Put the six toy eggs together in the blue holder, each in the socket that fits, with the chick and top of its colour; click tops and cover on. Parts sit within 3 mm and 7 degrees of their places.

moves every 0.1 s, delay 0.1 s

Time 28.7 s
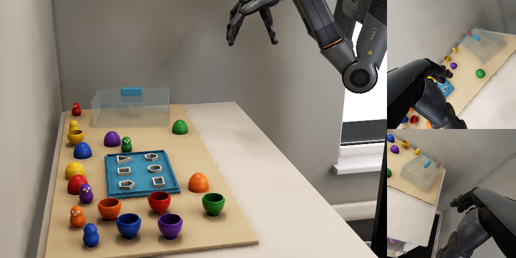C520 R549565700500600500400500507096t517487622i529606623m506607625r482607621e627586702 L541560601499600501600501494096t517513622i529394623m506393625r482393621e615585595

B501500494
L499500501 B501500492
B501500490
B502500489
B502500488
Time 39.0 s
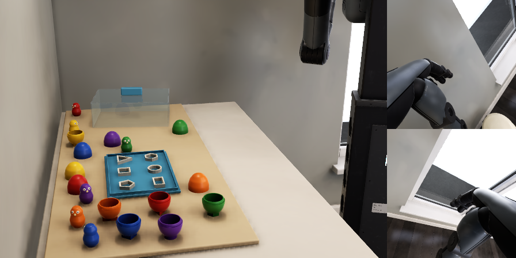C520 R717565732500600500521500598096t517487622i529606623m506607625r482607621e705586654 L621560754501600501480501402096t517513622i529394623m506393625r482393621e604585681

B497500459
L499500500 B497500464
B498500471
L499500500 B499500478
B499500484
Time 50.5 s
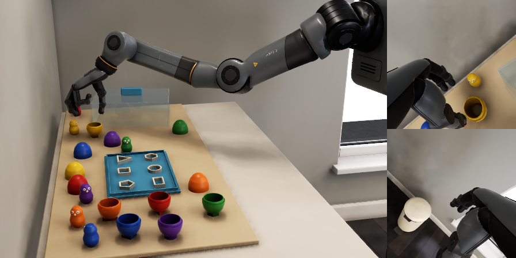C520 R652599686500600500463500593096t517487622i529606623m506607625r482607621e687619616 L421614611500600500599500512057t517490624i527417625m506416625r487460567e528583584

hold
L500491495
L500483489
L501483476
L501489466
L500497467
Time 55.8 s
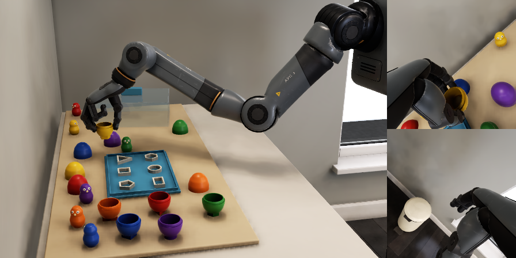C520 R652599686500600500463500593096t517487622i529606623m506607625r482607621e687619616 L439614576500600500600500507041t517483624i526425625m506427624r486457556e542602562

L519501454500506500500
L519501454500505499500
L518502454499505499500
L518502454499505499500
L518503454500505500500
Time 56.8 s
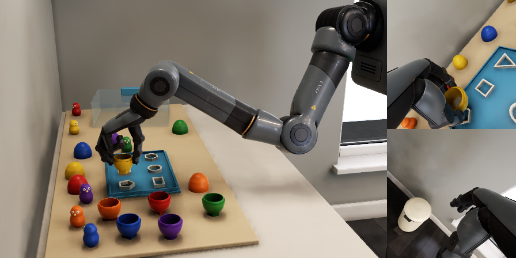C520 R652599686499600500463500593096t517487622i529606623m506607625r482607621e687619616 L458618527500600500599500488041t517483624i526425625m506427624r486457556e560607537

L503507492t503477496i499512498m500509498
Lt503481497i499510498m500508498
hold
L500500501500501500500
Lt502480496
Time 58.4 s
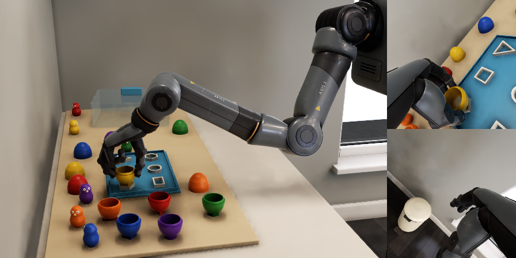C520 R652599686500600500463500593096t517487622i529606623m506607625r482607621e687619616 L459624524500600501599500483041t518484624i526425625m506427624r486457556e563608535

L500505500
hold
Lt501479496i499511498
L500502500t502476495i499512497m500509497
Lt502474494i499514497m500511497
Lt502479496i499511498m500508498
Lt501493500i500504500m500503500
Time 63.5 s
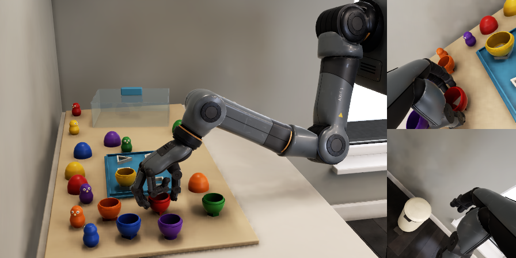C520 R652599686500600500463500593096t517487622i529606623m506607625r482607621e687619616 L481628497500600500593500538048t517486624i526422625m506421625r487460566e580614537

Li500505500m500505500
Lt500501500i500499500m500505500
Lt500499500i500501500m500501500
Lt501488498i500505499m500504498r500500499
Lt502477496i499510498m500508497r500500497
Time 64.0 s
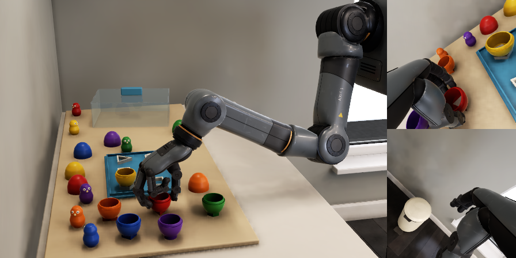C520 R652599686500600500463500593096t517487622i529606623m506607625r482607621e687619616 L481628497500600500593500538045t516486624i526424625m506426625r487460566e580614537

Lt502471493i499513497m500512496
Lt502474494r500500497
L500499500t503473494i499515498m500513497r500500497
L500497500m500513496
L500492501r500500497
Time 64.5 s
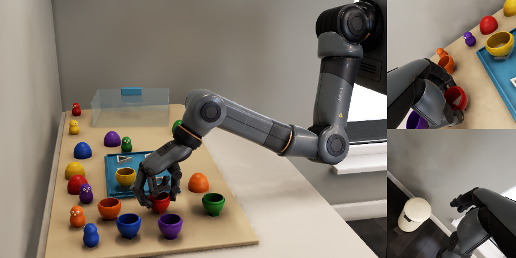C520 R652599686500600500463500593096t517487622i529606623m506607625r482607621e687619616 L481627497500600500593500538041t516483623i526425625m506427624r487460561e579614537

L499484502
L496478508500501500500i499514497r500499497
L492475518500503500500
L487477529500505499500
L482480538500506499500r500499499
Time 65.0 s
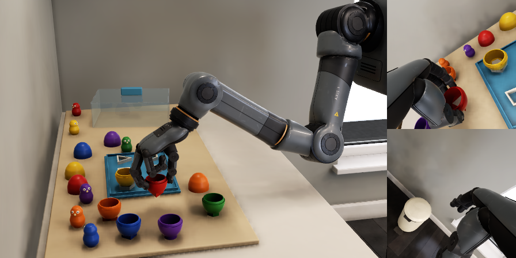C520 R652599686499600500463500593096t517487622i529606623m506607625r482607621e687619616 L479617503500600500594500535041t516483624i526425625m506427624r487459558e576613536

L480485543500507500500
L480490544500508500500
L480494544501507500500r500499499
L480496545501507500500
L479499546500508500500
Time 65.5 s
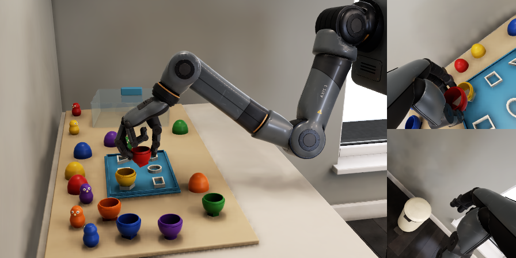C520 R652599686500600500463500593096t517487622i529606623m506607625r482607621e687619616 L468611527500600500597500522041t516483624i526425625m506427624r487458557e566611540

L479502545500508500500
L480505544500507500500
L480507545501507501500
L481509542501507501500
L483511537500507500500
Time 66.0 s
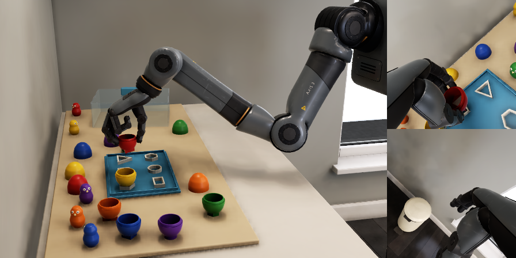C520 R652599686500600500463500593096t517487622i529606623m506607625r482607621e687619616 L455614554500600500600500507041t516483624i526425625m506427624r486457557e557610550

L488515528500506500500
L493517517500504501500
L497514508
L499507503501501500500
hold
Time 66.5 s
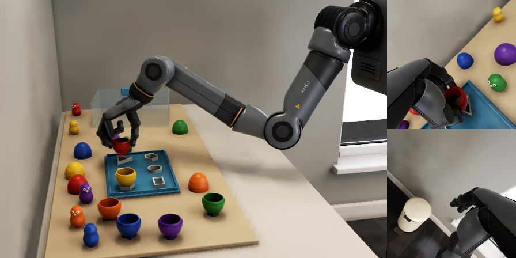C520 R652599686500600500463500593096t517487622i529606623m506607625r482607621e687619616 L452621563500600500600500501041t516483624i526425625m506427624r486457557e556610552

hold
hold
L501500500500499501500
L501501499501499501500
L501503499502499501500
L500505500
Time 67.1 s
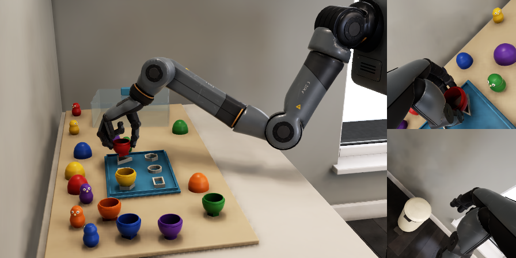C520 R652599686500600500463500593096t517487622i529606623m506607625r482607621e687619616 L452621563500600501600500501041t516483624i526425625m506427624r486457557e556611553

L500506500
L500506500t505473494m500512497
L500505500
L500505500
L501505500
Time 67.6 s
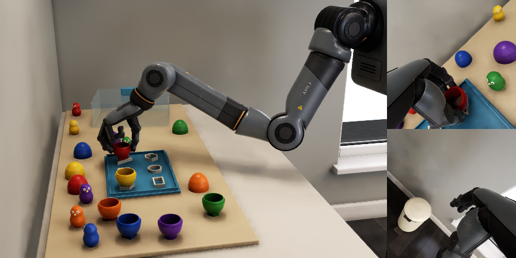C520 R652599686500600500463500593096t517487622i529606623m506607625r482607621e687619616 L452624563499600502600501502041t517483624i526425625m506427624r486457557e558611553

L501504500
hold
hold
Lt501485497i499508498m500506498
Lt500499500i500501500m500501500
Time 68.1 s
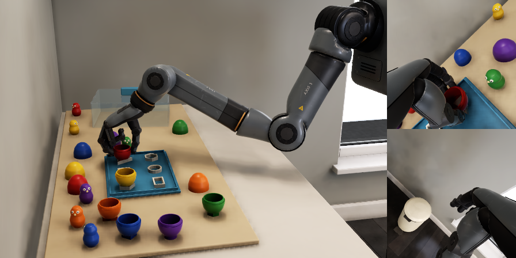C520 R652599686499600500463500593096t517487622i529606623m506607625r482607621e687619616 L452625563499600502600501502041t518483624i526425625m506427624r486457557e558612553

Lt500501500i500499500m500499500
Lt500501500i500498500m500499500
Lt501501500i500498500m500498500
Lt501502500i500497500m500497500
Lt500507500i501493500m500490500r500501503
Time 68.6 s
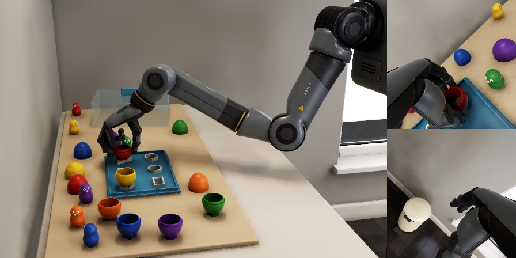C520 R652599686499600500463500593096t517487622i529606623m506607625r482607621e687619616 L452626563499600502600501502045t517486624i526422625m506425625r486457557e558612553

Lt500506500i501494500m500492500r500501505
Lt499503500r500500506
Li500499500r500501506
L500495499r500501505
L501486498
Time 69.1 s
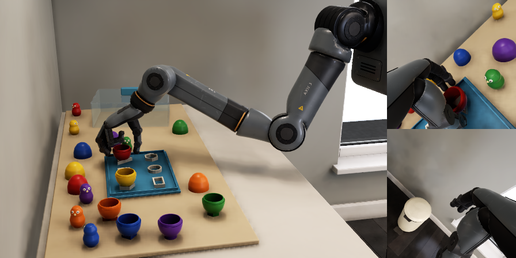C520 R652599686500600500463500593096t517487622i529606623m506607625r482607621e687619616 L452626563499600502600501502058t517491624i527416625m506416625r487458563e558612553

L504479491r500501502
L509478478500499500500
L515481466500497499500
L518484458499494499500
L520487453499492499500
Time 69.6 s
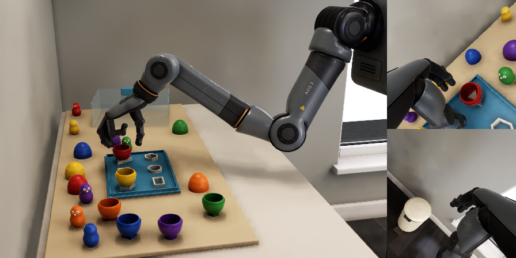C520 R652599686500600500463500593096t517487622i529606623m506607625r482607621e687619616 L456616554499600502600501504058t517491624i527416625m506416625r487460566e558611549

L521490452499492499500
L521492451499492499500
L520494451499491500500
L521495451499491500500
L521496451500492499500
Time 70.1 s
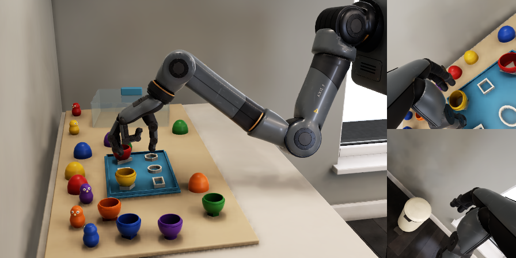C520 R652599686500600500463500593096t517487622i529606623m506607625r482607621e687619616 L468611524499600500598501521058t517491624i527416625m506416625r487460566e566611539

L521496451500492499500
L521497450500492500500
L521498451500492500500
L522499451499491500500
L521500451499491500500
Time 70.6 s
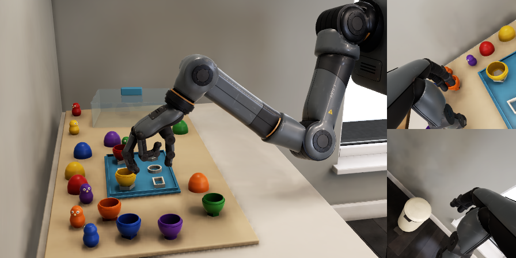C520 R652599686499600500463500593096t517487622i529606623m506607625r482607621e687619616 L479609497500600501593500536058t517491624i527416625m506416625r487460566e572609531

L521500451500492500500
L520501453500492500500
L519501456499493500500
L516501463499494500500
L513502472500495500500
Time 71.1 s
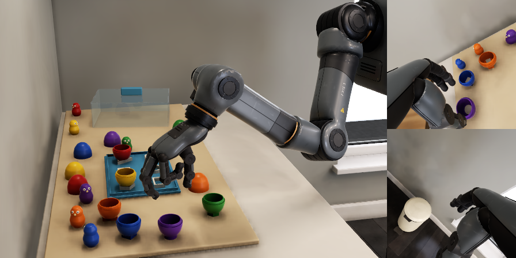C520 R652599686499600500463500593096t517487622i529606623m506607625r482607621e687619616 L489610473500600500588500548058t517491624i527416625m506416625r487460566e575607525

L509502481500496500500
hold
hold
L500500500
L500500500
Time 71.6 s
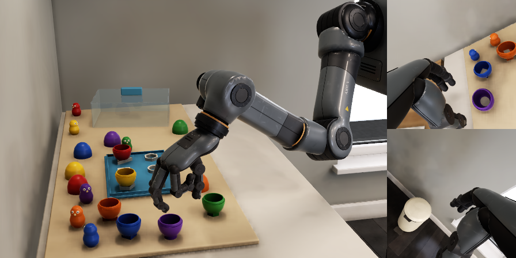C520 R652599686499600500463500593096t517487622i529606623m506607625r482607621e687619616 L493611465500600500585500553058t517491624i527416625m506416625r487460566e577605522

L498504503
L493511511
L489517517
L487518519
L490521514
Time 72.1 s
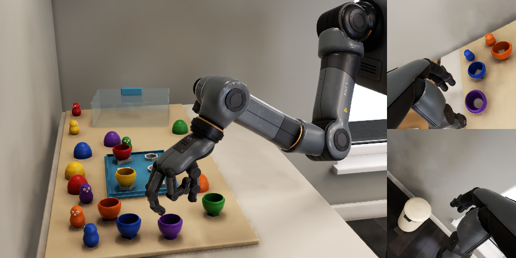C520 R652599686500600500463500593096t517487622i529606623m506607625r482607621e687619616 L490616470500600500585500553058t517491624i527416625m506416625r487460566e576608527

L496525506
L499525502
L501519500
L501511500
hold
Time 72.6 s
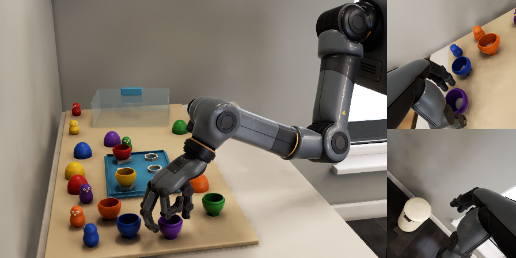C520 R652599686500600500463500593096t517487622i529606623m506607625r482607621e687619616 L488627472500600500585500553058t517491624i527416625m506416625r487460566e578610530

hold
hold
Lt500495500i500505500m500505500
hold
Lm500505500
Lt500496500i500505500m500505500
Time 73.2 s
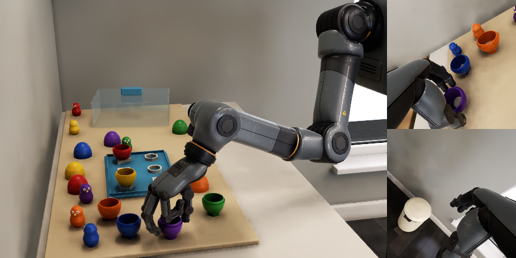C520 R652599686500600500463500593096t517487622i529606623m506607625r482607621e687619616 L488628473500600500585500553051t517488624i527420625m506420625r487460566e578610530

Lt500496500i500505500m500505500
Lt500496500i500505500m500505500
Lt500500499i500501500m500501500
Lt501490499i500504499m500504499r500500499
L500500500t501480496i499509498m500508497r500500497
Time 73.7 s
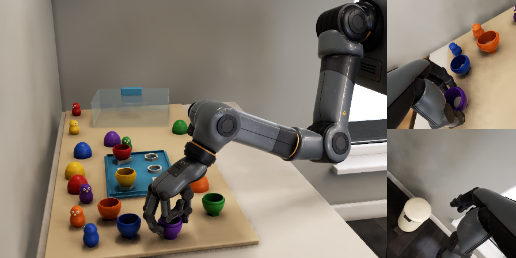C520 R652599686500600500463500593096t517487622i529606623m506607625r482607621e687619616 L488628473500600500585500553045t517486624i526424625m506425625r487460566e578610530

Lt502473494i499513497m500512496
L500499500r500500497
L500498500t503474494i499514497m500513496r500500497
L500494501r500500497
L499487505r500500497
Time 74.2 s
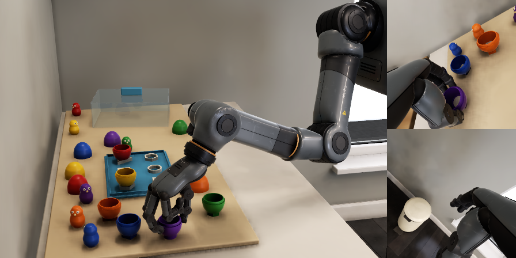C520 R652599686500600500463500593096t517487622i529606623m506607625r482607621e687619616 L488628473500600500585500553041t516483623i526425624m506425624r487460563e578610530

L497483513500501500500r500500497
L495485525500502500500
L493489536500503500500
L491492544500504500500r500499498
L491494547500505500500
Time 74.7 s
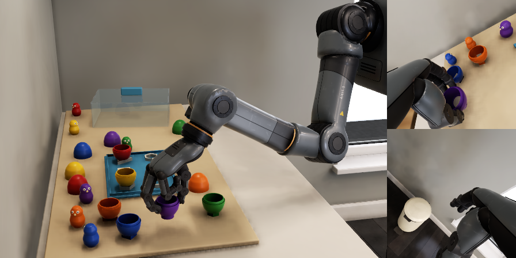C520 R652599686500600500463500593096t517487622i529606623m506607625r482607621e687619616 L486620485500600500586500550041t516483623i526425624m506425624r487460559e577612535

L491496548500505500500
L491498548500505499500r500498499
L491499548500505499500
L491500548501506500500
L491500548501506500500
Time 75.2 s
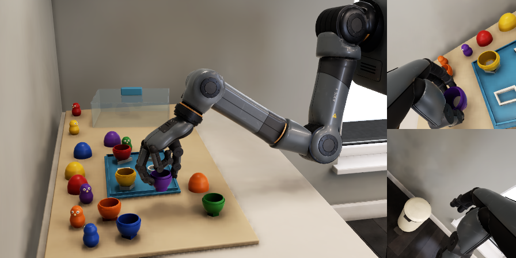C520 R652599686500600500463500593096t517487622i529606623m506607625r482607621e687619616 L481618512500600500591500542041t516483623i526425624m506425624r486457556e576616544

L491501547500505500500
L491501548500505500500
L491501547500505500500
L492501542500505500500
L494503534501504499500
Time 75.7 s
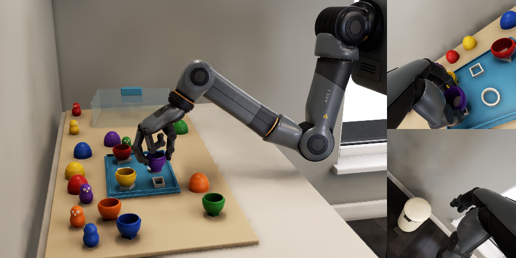C520 R652599686500600500463500593096t517487622i529606623m506607625r482607621e687619616 L476619536500600500594501534041t516483623i526425624m506425624r486457556e575617552

L496506525501503499500
L497506514
L499503506
hold
hold
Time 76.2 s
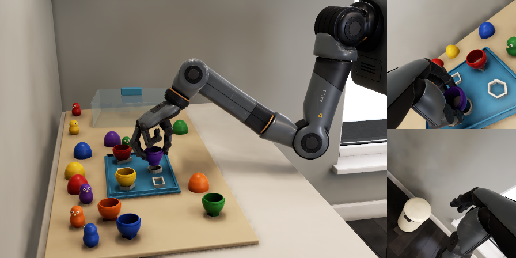C520 R652599686500600500463500593096t517487622i529606623m506607625r482607621e687619616 L474621547501600500596499529041t516483623i526425624m506425624r486457556e574618556

L500500500500500501500
L501501500
L502502500500500501500
L502504500
L501505500499500501500
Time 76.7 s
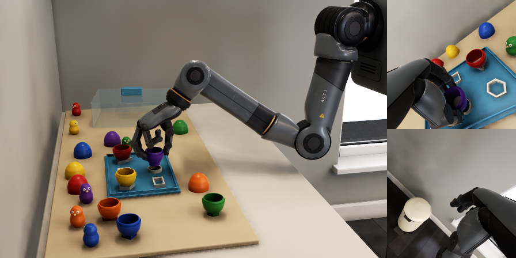C520 R652599686500600500463500593096t517487622i529606623m506607625r482607621e687619616 L475622548499600500596501529041t516483623i526425624m506425624r486457556e576618557

L500505499
L500505499
L500506500
L500505500
L500505500
